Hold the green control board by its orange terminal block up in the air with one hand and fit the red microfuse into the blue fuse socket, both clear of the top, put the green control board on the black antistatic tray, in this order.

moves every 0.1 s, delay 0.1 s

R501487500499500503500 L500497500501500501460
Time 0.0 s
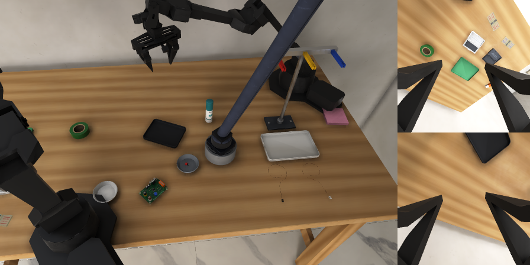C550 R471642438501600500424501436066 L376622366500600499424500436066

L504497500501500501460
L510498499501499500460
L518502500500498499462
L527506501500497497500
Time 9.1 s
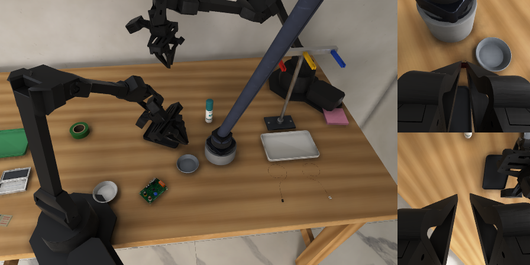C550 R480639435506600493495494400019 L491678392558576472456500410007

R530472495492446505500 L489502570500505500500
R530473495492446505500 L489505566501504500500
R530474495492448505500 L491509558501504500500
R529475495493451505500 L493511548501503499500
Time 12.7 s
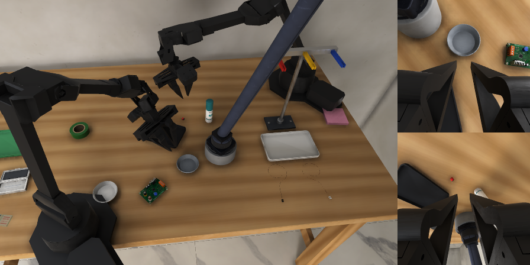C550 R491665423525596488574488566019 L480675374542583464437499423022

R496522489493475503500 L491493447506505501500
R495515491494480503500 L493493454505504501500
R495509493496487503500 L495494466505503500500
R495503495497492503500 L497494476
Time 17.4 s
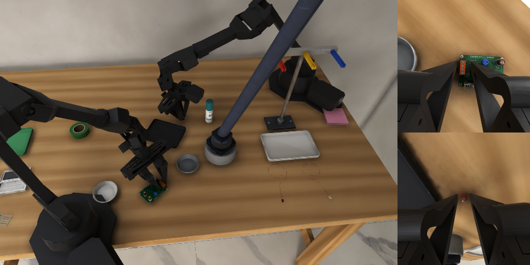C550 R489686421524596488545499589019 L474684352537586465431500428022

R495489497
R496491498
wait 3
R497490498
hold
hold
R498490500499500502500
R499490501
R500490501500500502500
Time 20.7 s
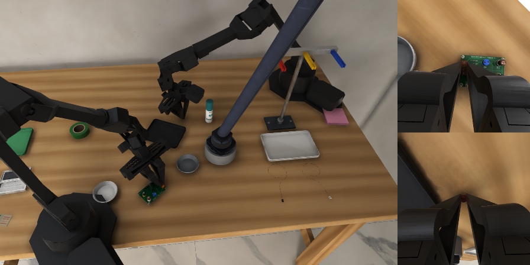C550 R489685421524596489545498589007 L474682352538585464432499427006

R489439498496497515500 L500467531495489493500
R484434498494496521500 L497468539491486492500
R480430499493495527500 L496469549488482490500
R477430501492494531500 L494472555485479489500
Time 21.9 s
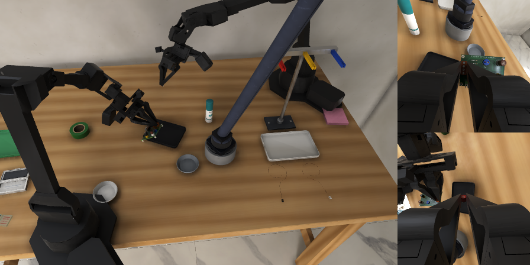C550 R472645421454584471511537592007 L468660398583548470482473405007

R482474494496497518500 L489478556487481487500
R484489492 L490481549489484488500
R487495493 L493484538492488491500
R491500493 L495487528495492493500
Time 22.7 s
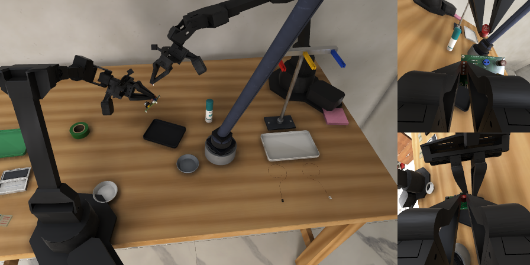C550 R466644419444577468503540591007 L465655417593531483498458409007

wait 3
R496492494499498502500 L500495504502501498500
R495493491499496501500 L500495503504502498500
R493497486500494500500 L501495503507505497500
R493501483500492498500 L502495502509507496500
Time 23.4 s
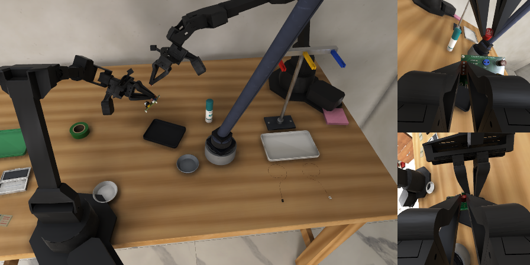C550 R465644418445577467501540592007 L465655417594531482496460408007

R492504481500492498500 L502496501510509495500
R493505481500492498500 L502496501510509495500
R495504484500494499500 L502496501509508495500
R496501487499496500500 L501495501507506496500
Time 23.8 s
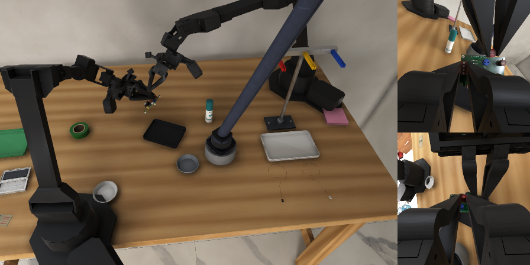C550 R463648413451579464495539592007 L465655417593528477486470406007

R497497491 L501495501505504498500
hold
hold
hold
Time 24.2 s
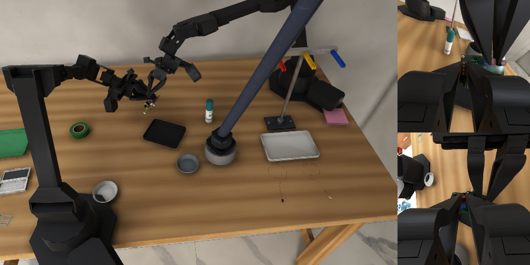C550 R463650412452580463494539592007 L465655417593528475483473405007

L501496501502501499500
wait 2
R500491497500500502500 L499495502502500500500
R501490497501500503500 L498494502
R501488497 L498493502503500500500
R500486498 L499492502
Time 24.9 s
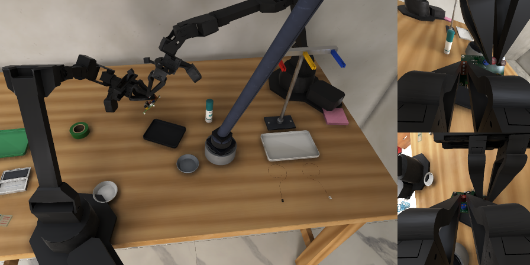C550 R463650411452580464494538592007 L465655417593528475483473405007

hold
R499485499499500503500
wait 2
R500487498
R501490497
R503491496499500502500
R505493496499500501500
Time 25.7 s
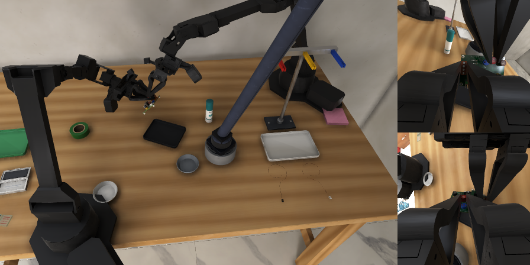C550 R463650411452580464494538592007 L465655417593528475483473405007

hold
hold
hold
R501488498
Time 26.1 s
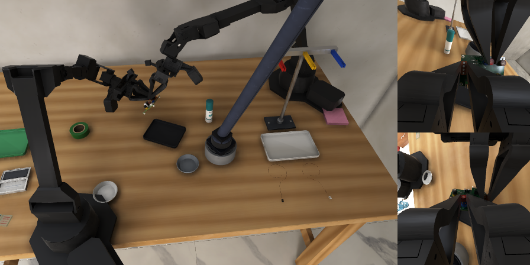C550 R464652410453581464494538592007 L465655417593528475483473405007

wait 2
R503489496499499502500 L498491503
R505490493499498501500 L497489503503499499500
R507492492499498500500 L496489504
R508493491499497500500 L495488504503498499500
R509494490
R509494489499497499500 L494488505
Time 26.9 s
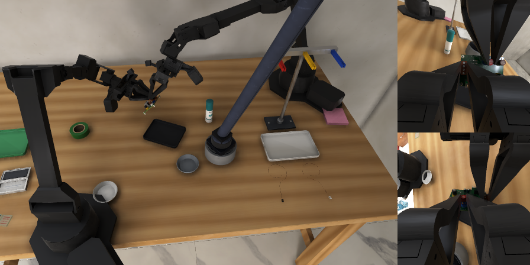C550 R465652410453581464494537592007 L465655417593528475483473405006

R509494489
R509494489
hold
hold
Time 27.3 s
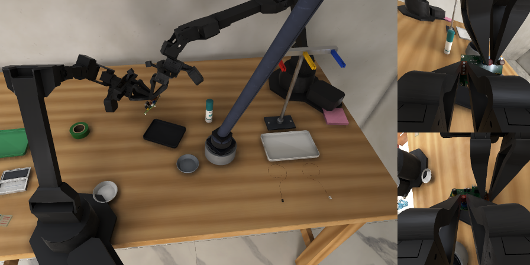C550 R465652410454581464493537592007 L465655417593528475483473405007

hold
R508495491500498499500 L495487504
R508496493 L495486503503499499500
hold
R508496494
R508496494499499498500
hold
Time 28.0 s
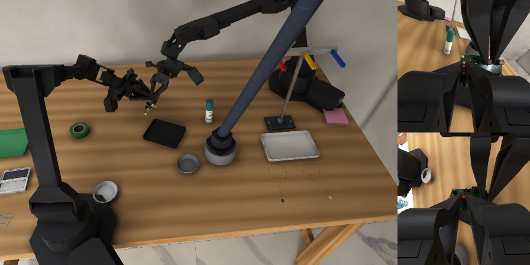C550 R465652410454581464493537593007 L465655417593528475483473405007

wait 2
R508496494500498499500
R508496494500497499500
L495486503
R508496494501497499500
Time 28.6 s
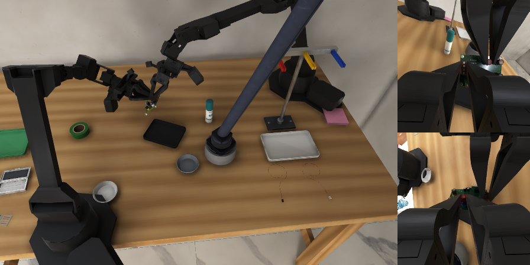C550 R465652410455581464493537593007 L465655417593528475483473405007

hold
hold
hold
R507496494500497499500 L495486503
R507496495
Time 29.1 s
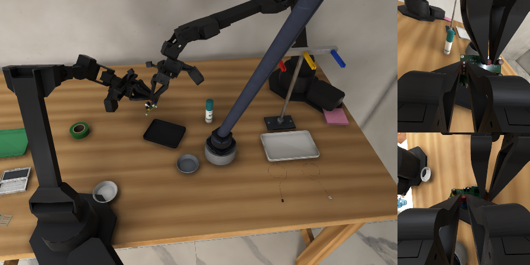C550 R466652410455582464492537593007 L465655417593528475483473405007

R507497495501497499500
hold
hold
L495487503
hold
R507497495500498499500
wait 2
R505488495499498503500 L496487504
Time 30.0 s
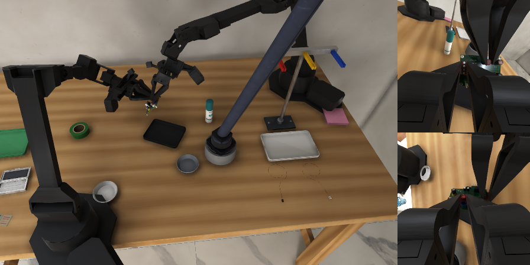C550 R466653410455582464491536593007 L465655417593528475483473405007

R505481494499499507500
R505480494499500510500 L496488504
R505480494499500511500
R506481493499500510500
R506483492499500509500 L495488505
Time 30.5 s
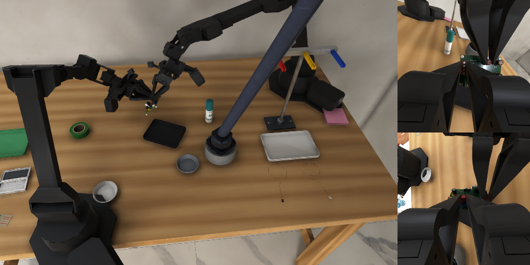C550 R466653410450579465489535593007 L465655417593528475482473405007

hold
R506483492499499506500
hold
hold
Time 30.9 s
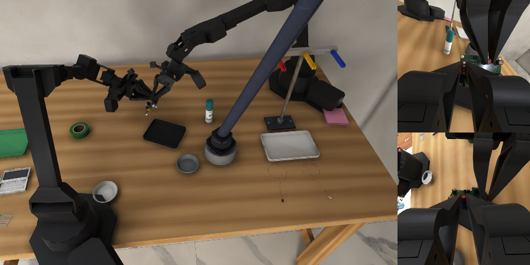C550 R466652410446577466489533594007 L465655417593528475482473405007

R501481495498499504500 L497489504
R496478498 L498489503503499499500
R494477500498500505500 L499490503503500500500
R492477501 L500491502
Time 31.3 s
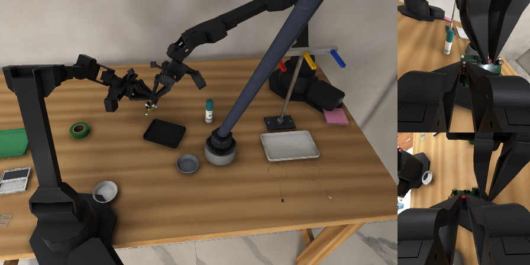C550 R465652410445576466488533594007 L465655417593528475482473405007

hold
hold
R496484500 L500490502
hold
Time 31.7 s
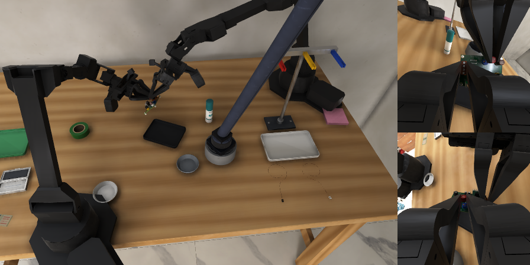C550 R465651411444576466488533594007 L465655417593528475482473405007

hold
R498487501500499504500
R499488501501497504500
R500490500
R502491499
R503492498
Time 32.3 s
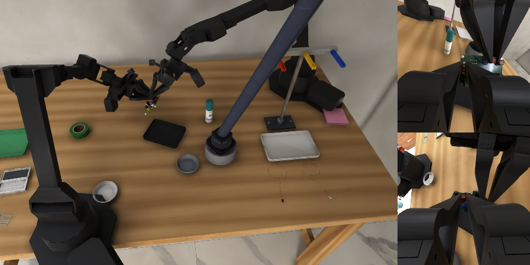C550 R465651411444576466485531594007 L465655417593528475482473405007

R503491497499499502500
hold
R501489497 L500490502
hold
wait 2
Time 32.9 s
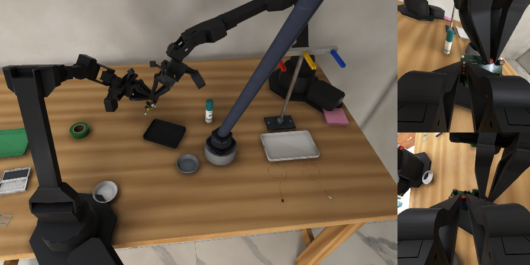C550 R465652410445576466484531594007 L465655417593528475482473405007

R503490495499499501500 L498489503503499499500
R505491494 L497489503
R507493492499498500500 L496488504
R508494491499498499500 L495488505503498499500
R508495491498499499500
R509495491498499498500
R509496490 L494488506
R509496489
hold
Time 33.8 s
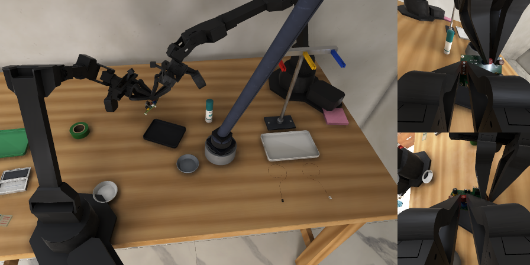C550 R466652410445576466485532594007 L465655417593528475482473405007

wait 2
R508497491498499498500 L494487505
R508498493 L494486504503499498500
R508498493498500497500
R509498494498501497500 L495486504
hold
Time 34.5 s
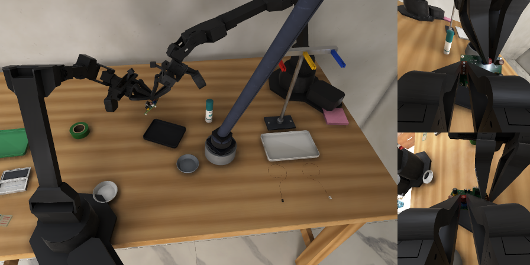C550 R466652410446576465486533593007 L465654417593528474482473405007

L495487504503498499500
R508497494
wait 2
R509497492500498499500 L494486505
R511498490500497498500
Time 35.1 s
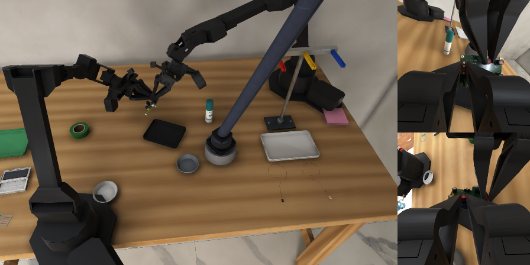C550 R466652410446577465488534593007 L465654417593528474482473405007

R512498489
R512498489499497498500 L493487505
R511498489
R511497489
hold
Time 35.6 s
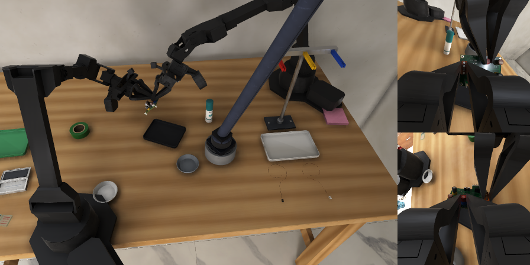C550 R466653410447577465488534593007 L465654417593528474482473405007

hold
R505492493499498500500 L495488504
R501487496499499502500 L497488503503499499500
R498484498498499503500 L498489503
R496482499498500504500 L499490503503500499500
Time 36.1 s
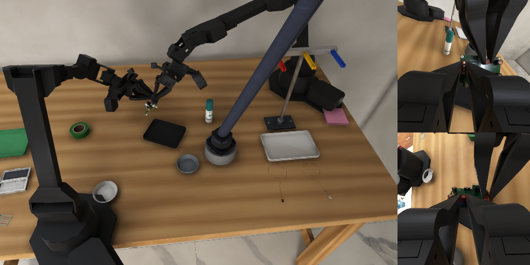C550 R467653410447577465488534593007 L465654417593528474482473405007

R496481499
hold
hold
R497482499498500504510
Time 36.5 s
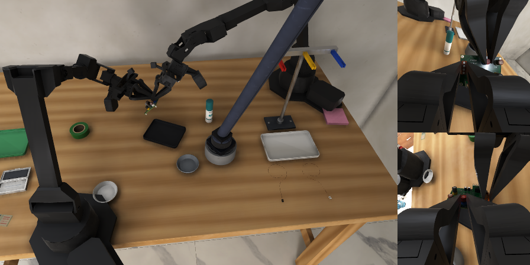C550 R466653410447577464488534593007 L465654417593528474482473405007

R497482499498500504507
hold
hold
hold
hold
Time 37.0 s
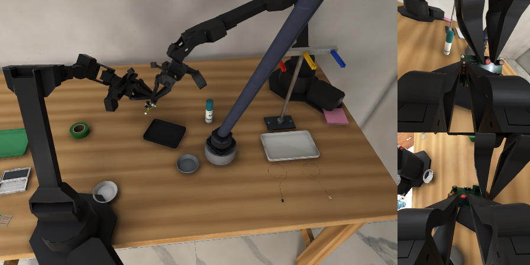C550 R466653410447577464487535593014 L465654417593528474482473405007

R498474501498500505500
R498466503
R499460505498499506500
R500454507
R500451507
R501453506497500506500
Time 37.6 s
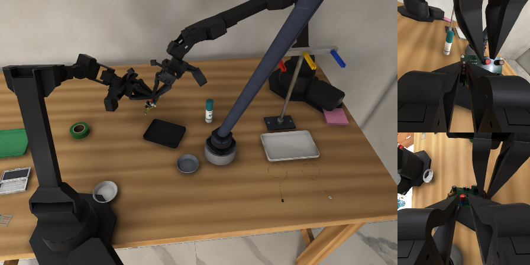C550 R467650411447577464487534593014 L465654417593528474482474405007

R500459504
hold
hold
R499468501
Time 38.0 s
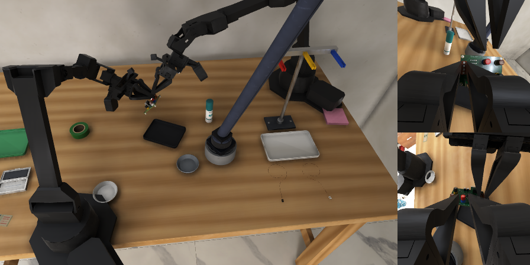C550 R467647412448577464487534593014 L465654417593528474482474405007

L500490502503500500500
R501471503498500505500 L501488502505501502500
R504473505498500504500 L504487502507502505500
R508472508 L507490501510503509500
R514469512499501504500 L510493500512505513500
R519466517499502504500 L513495497515508519500
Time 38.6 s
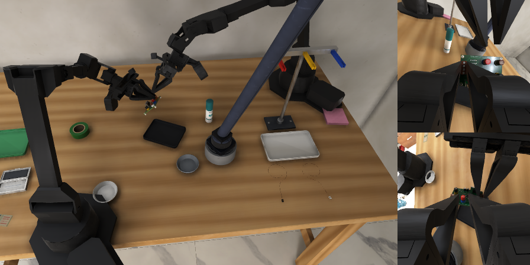C550 R468647413448577464487534593014 L466656417590533473481474405007

R524462521499503504500 L515498495517510523500
R527460524499503504500 L518501494519512526500
R528459526499503504500 L519502495520512527500
R529461526 L519503495521513528500
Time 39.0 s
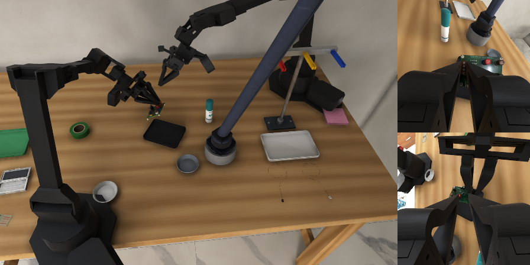C550 R474642419447578466489534593014 L470662414576557469476480405007

R528463526 L518502496521512527500
R525466524498499504500 L516499497519511523500
R521469520 L514496498517510519500
R517473516498498504500 L511493499514508514500
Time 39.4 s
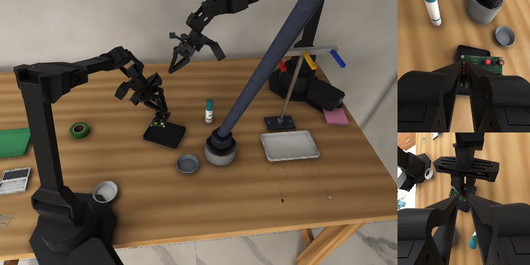C550 R482636426447577466489534594014 L474668411552580470468486406007

R513477511 L509490500512505510500
R509480507
hold
R505483502 L503482504
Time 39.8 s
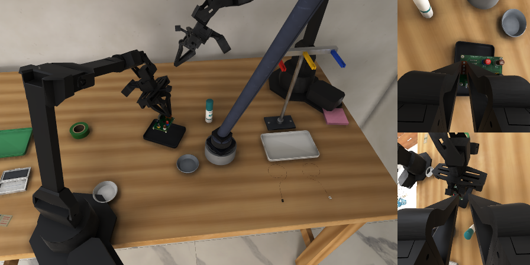C550 R485634429447577465488534593014 L476671410540588473464488408007

hold
hold
L502485503506501498500
L502491502507501497500
L500505499
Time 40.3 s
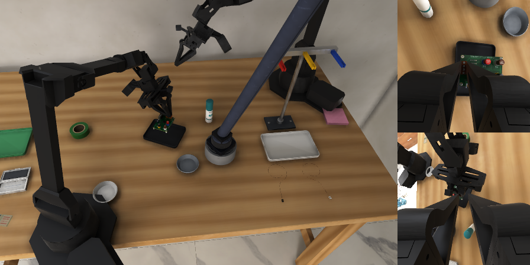C550 R485634429447577465488534593014 L476671410539588474464489408007

L499517498505501496500
L499521499
L499521500503500497500
L500519500
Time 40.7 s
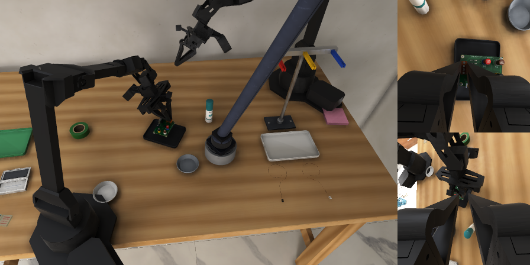C550 R485634429447577465488534593014 L476677410541588477461494408007

L501513500
hold
hold
L501500501501500500500
